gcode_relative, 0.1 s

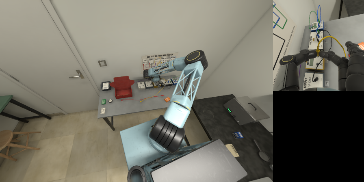R 676 -385 173, 7 -77 -63, -94 16 -31, 4, tips 0 -16 159, 30 95 176, 0 11 161, -30 95 176. Camera 10 178 1027, 56 -20 -80, -34 -94 0

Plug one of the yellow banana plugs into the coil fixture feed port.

G91 G1 X3.2 Y-12.9 Z-11.9 A-1.7 B1.8 C-0.3 S0.0
